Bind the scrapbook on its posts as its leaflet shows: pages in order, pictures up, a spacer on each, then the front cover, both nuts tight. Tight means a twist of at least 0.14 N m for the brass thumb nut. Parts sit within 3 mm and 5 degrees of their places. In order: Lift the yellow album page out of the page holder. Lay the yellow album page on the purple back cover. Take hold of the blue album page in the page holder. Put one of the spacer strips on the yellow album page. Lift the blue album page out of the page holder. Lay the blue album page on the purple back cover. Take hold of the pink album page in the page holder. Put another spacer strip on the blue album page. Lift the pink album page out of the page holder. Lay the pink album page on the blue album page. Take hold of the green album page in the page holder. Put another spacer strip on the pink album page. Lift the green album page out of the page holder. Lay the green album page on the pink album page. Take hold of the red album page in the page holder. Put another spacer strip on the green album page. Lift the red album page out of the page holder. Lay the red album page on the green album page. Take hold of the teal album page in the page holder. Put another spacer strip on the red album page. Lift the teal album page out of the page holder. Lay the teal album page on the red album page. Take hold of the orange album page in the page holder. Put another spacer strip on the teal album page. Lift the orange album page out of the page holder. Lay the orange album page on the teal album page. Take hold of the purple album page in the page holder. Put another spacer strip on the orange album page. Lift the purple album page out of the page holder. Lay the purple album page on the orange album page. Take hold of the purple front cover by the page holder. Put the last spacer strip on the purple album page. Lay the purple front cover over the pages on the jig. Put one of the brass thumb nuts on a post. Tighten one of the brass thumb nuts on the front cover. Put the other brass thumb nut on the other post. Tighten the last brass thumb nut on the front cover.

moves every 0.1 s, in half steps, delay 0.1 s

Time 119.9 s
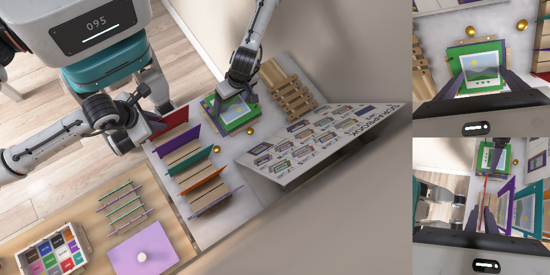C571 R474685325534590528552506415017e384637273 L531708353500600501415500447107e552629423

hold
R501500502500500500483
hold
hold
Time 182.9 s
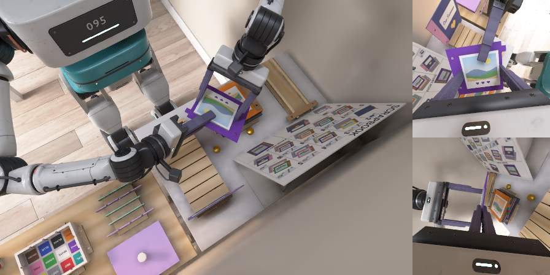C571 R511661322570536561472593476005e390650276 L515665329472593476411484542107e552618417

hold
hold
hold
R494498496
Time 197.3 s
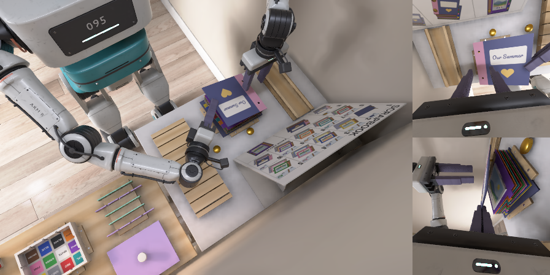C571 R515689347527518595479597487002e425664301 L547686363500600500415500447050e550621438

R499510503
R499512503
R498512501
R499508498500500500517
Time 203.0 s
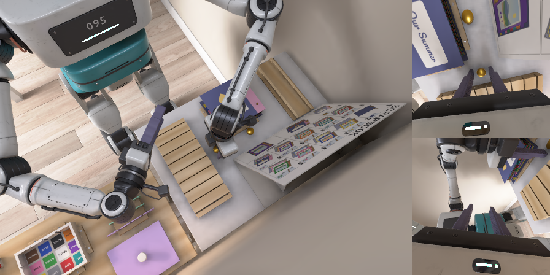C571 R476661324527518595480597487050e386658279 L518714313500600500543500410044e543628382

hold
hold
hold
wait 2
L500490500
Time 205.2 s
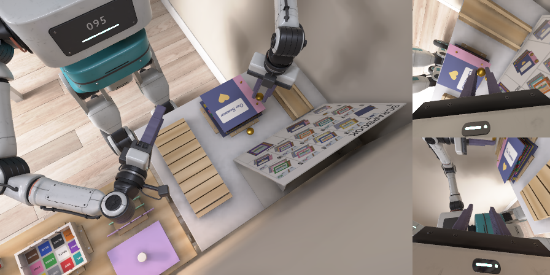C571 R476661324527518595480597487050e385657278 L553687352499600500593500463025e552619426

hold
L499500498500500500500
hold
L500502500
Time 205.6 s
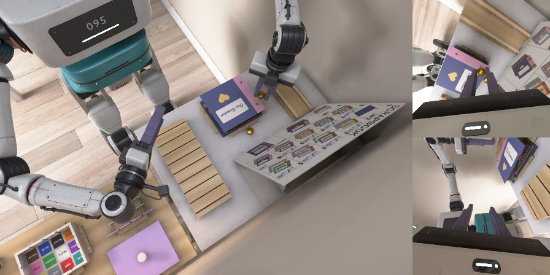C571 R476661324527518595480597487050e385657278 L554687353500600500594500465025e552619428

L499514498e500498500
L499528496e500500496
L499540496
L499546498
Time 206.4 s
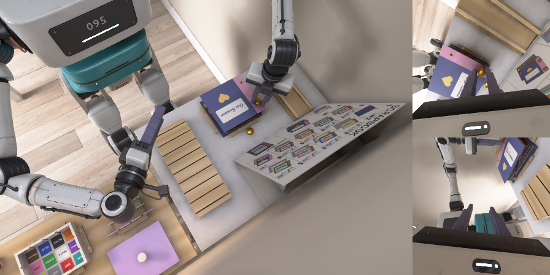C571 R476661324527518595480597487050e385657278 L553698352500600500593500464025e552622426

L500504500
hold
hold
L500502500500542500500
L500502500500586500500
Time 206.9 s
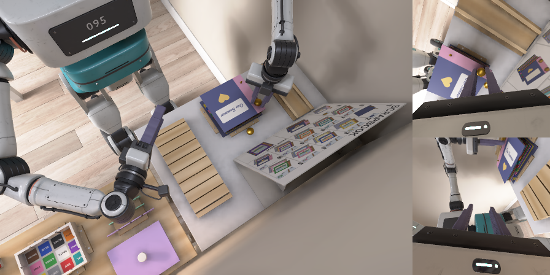C571 R476661324527518595480597487050e385657278 L553699352500600500592500461025e552622426

L500502500500606500500e500500500
L500502500500614500500
L500502500500618500500
L500502500500618500500e500500500
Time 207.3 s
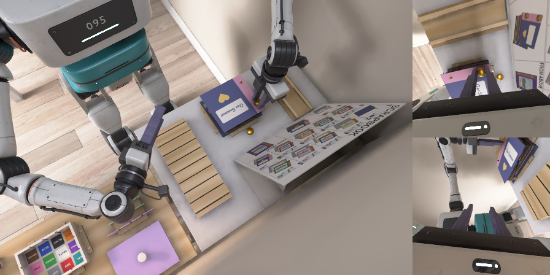C571 R476661324527518595480597487050e385657278 L553699352500600500535500406025e552622426

L500502500500618500500
L500502500500618500500
L500502500500618500500e499496498
L500502500500618500500
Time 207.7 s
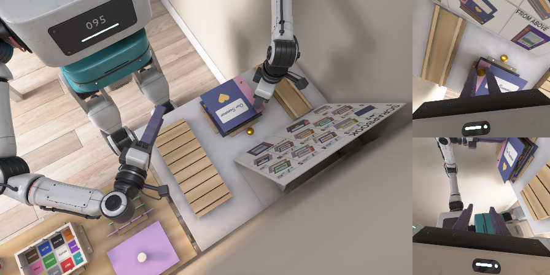C571 R476661324527518595480597487050e385656278 L553699352500600500449500414025e552623426

L500502500500618500500
L500502500500618500500
L500502500500618500500e500498500
L500502500500618500500
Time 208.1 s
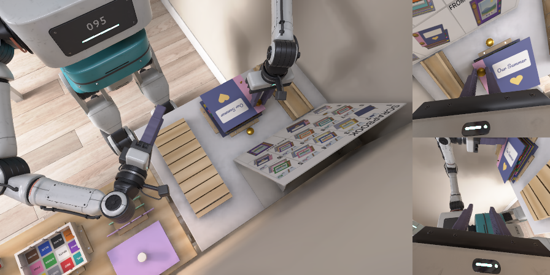C571 R476661324527518595480597487050e385657278 L553699352500600500401500486025e552623426

L500502500500618500500
L500502500500618500500
L500502500500618500500e500498500
L500500500500618500500
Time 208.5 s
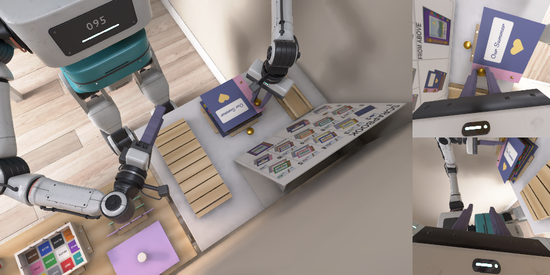C571 R476661324527518595480597487050e385657278 L553699352500600500427500568025e552623426

L500500500500618500500
L500500500500618500500
L500500500500618500500e499496498
L501500502500618500500
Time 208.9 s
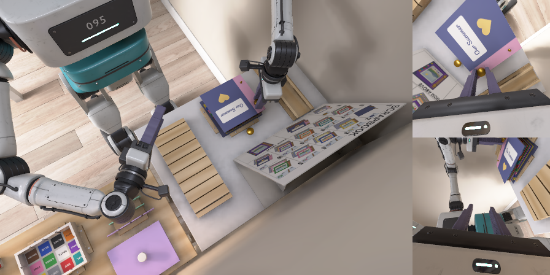C571 R476661324527518595480597487050e385657278 L553699352500600500507500600025e552624426

L501500502500618500500
L501500502500616500500
L500500500500610500500e500498500
L500500500500596500510
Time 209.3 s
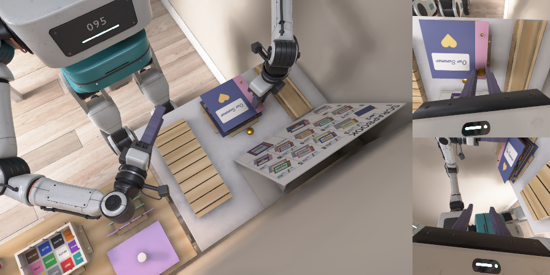C571 R476661324527518595480597487050e385657278 L554699352500600500581500559025e552624427

L500500500500560500507
hold
hold
hold
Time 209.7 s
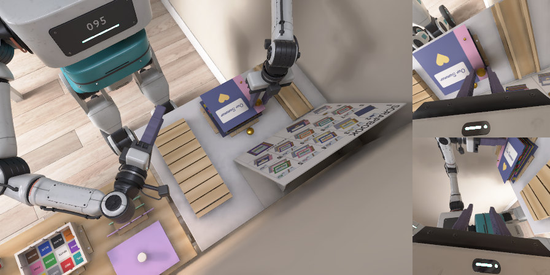C571 R476661324527518595480597487050e385657278 L554699352500600500597500526033e552624427

hold
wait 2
L500502500500458500500
L500502500500414500500
L501500502500394500500e499492498
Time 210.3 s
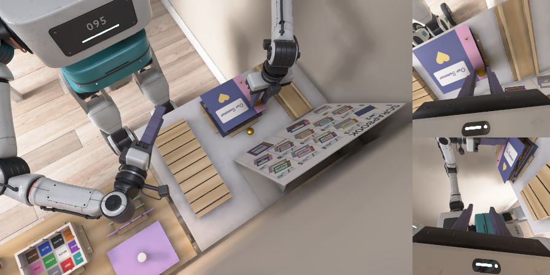C571 R476661324527518595480597487050e385657278 L553699352500600500592500538032e552624427

L500500500500386500500
L499498498500382500500
L500500500500382500500
L501500502500382500500
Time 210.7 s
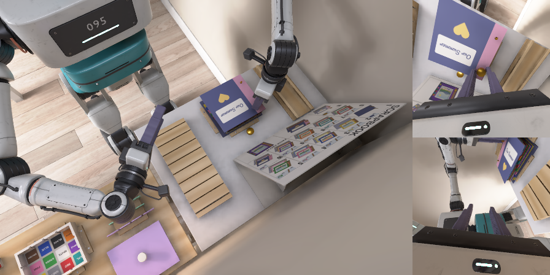C571 R476661324527518595480597487050e385657278 L553699352500600500533500594032e552623427

L500500500500382500500e500498500
L500500500500382500500
L500500500500384500500
L500500500500384500500e499492498
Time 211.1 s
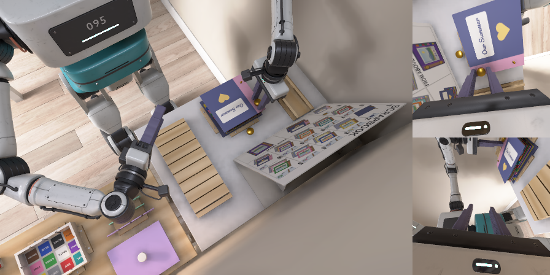C571 R476661323527518595480597487050e385657278 L554699352500600500448500585032e552623427

L500500500502382499500
L499500498500382500500
L500500500500382500500
L500500500500382500500
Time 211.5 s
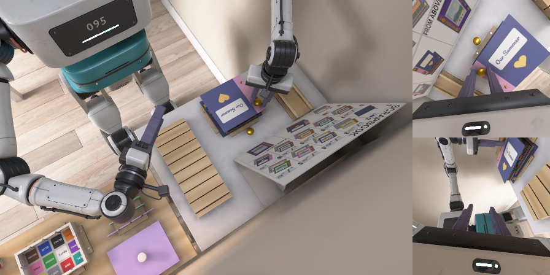C571 R476661323527518595480597487050e385657278 L554699352500600500401500513032e552623426

L500500500501382502500e500496500
L500500500500382500500
L500500500500382500500
L498502501500382500500e500498504
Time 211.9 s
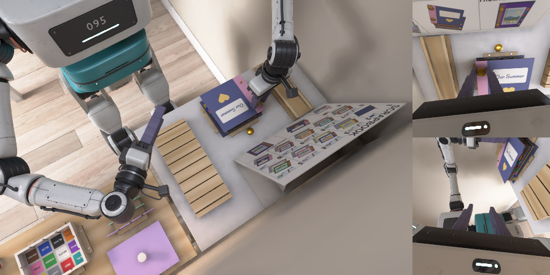C571 R476661323527518595480597487050e385657278 L554699352500600500427500431032e552623426

L501500502500382500500
L500498500500382500500
L500500500498382501500e500500500
L500502500500382500500
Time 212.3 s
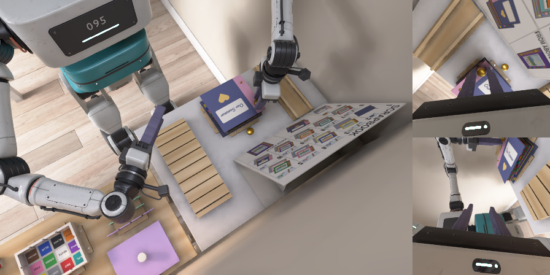C571 R476661324527518595480597487050e385657278 L553699352500600500508500400032e552623426

L500500500500384500500
L500500500500390500500e499494498
L500500500500402500480
L499498498500440500500
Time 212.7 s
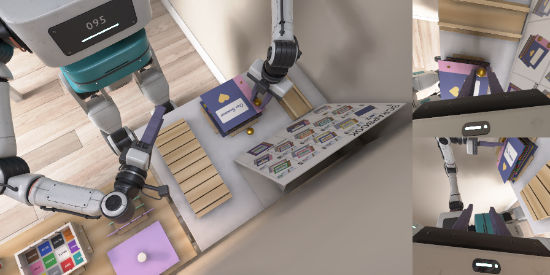C571 R476662324527518595480597487050e385657278 L553699352500600500581500441032e552622426

L500500500
hold
hold
hold
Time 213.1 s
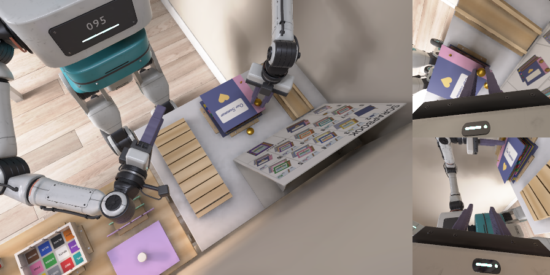C571 R476661324527518595480597487050e385657278 L553699352500600500594500465025e552622426

L500500500499506498500
L500500500500542500500
L500500500500582500500
L500500500500604500500
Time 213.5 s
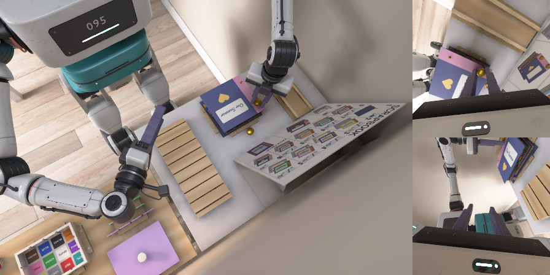C571 R476661324527518595480597487050e385657278 L554699352500600500588500453025e552622426

L500500500500614500500e500500500
L500500500500618500500
L500500500500618500500
L500500500500618500500e499494498
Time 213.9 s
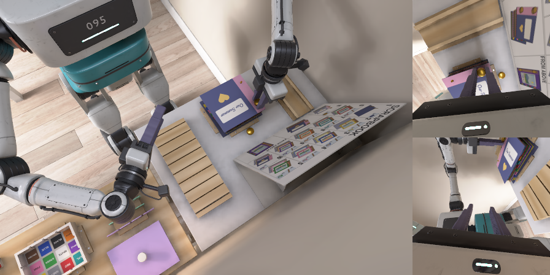C571 R476661323527518595480597487050e385657278 L554699352500600500524500403025e552623426

L500500500500618500500
L500500500500618500500
L500500500500618500500
L500500500500618500500
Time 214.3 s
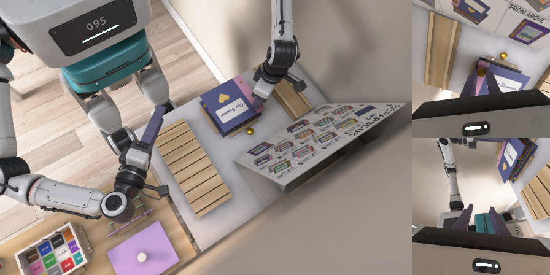C571 R476661324527518595480597487050e385657278 L554699352500600500440500420025e552623426

L500500500500618500500e500496500
L500500500500618500500
L500500500500618500500
L500500500500618500500
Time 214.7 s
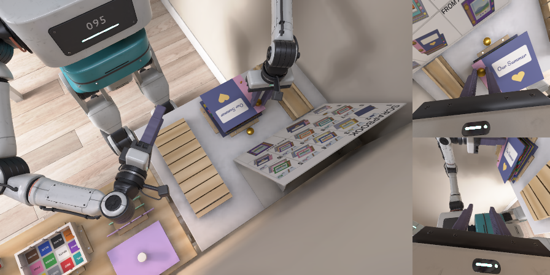C571 R476661323527518595480597487050e385656278 L553699352500600500400500497025e552623426

L500500500500618500500e499496498
L500500500500618500500
L500500500500618500500
L500500500500618500500
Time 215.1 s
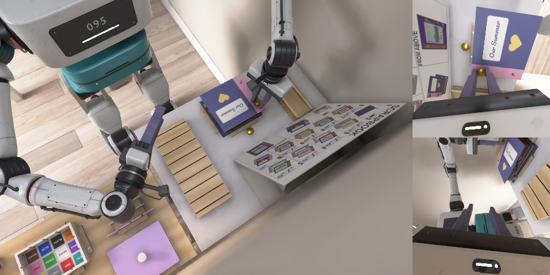C571 R476662324527518595480597487050e385657278 L553699352500600500434500575025e552623427

L500500500500618500500e500498500
L500500500500618500500
L500500500500618500500
L500500500500618500500
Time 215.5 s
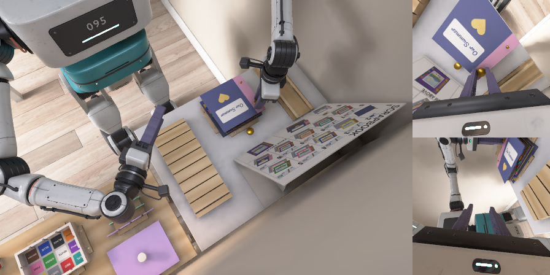C571 R476661323527518595480597487050e385657278 L553699352500600500517500598025e552623427

L500500500500616500500e500498500
L500500500500610500500
L500500500500598500510
L500500500500560500507
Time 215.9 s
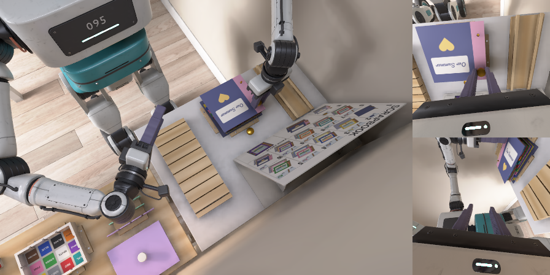C571 R476661323527518595480597487050e385657278 L553699352500600500586500551025e552624427

hold
hold
L500500500500500500500
hold
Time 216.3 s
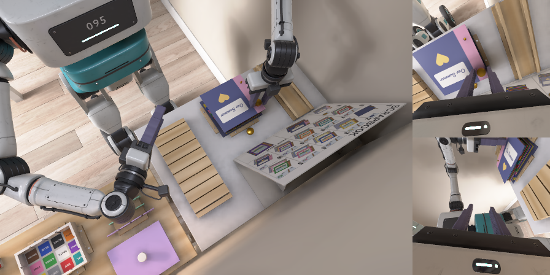C571 R476661324527518595480597487050e385657278 L553699352500600500596500526032e552624427

hold
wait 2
L500500500500458500500e499492498
L500500500500414500500
L500500500500392500500
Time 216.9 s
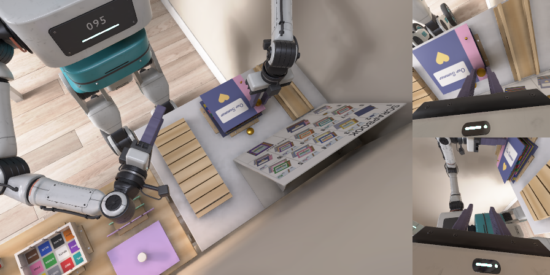C571 R476661324527518595480597487050e385657278 L553700352500600500593500538032e552623426

L501500502500386500500
L500500500500384500500e500498500
L500500500500382500500
L500500500500382500500
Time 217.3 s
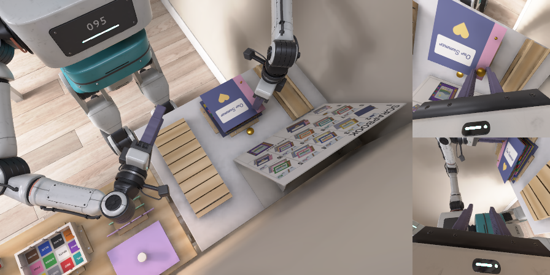C571 R476661324527518595480597487050e385657278 L554699352500600500534500594032e552623427

L500500500500382500500e499494498
L500500500500382500500
L499500498500382500500
L500500500500382500500
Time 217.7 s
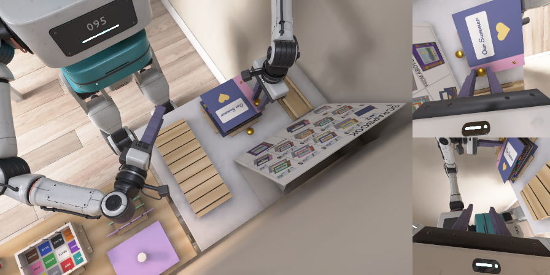C571 R476662324527518595480597487050e385657278 L554699352500600500448500585032e552623427

L500500500500382500500
L500500500501382502500e500498496
L500500500501382502500
L500500500500382500500
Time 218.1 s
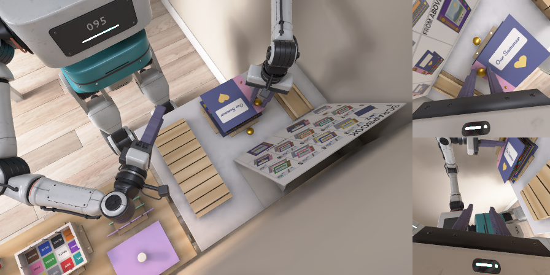C571 R476661324527518595480597487050e385657278 L553699352500600500401500513032e552623427

L501500502500382500500e499494498
L500500500500382500500
L499500498500384500500
L500500500500384500500
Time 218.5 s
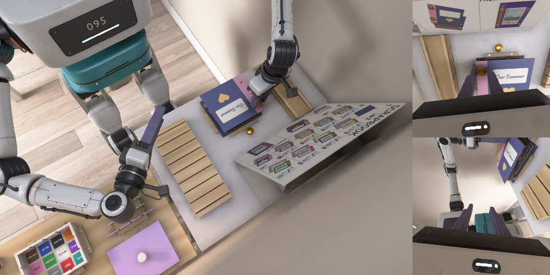C571 R476661324527518595480597487050e385657278 L554699352500600500428500431032e552623427

L500500500500382500500e500496500
L500500500501382502500
L500500500500382500500
L501500502500382500500
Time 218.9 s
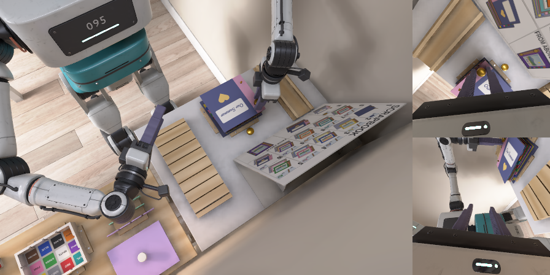C571 R476661324527518595480597487050e385657278 L553699352500600500507500400032e552622426

L500500500500384500500e500498504
L500500500500390500500
L500500500500402500480
L500500500500440500500
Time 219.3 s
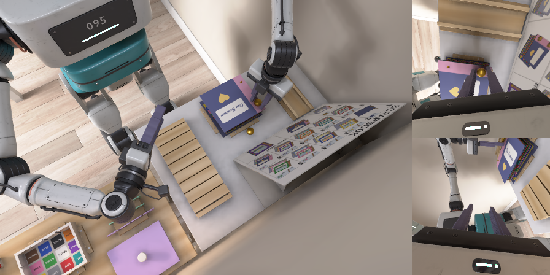C571 R476661324527518595480597487050e385657278 L553699352500600500581500441032e552623426

hold
hold
L500500500500500500500
hold
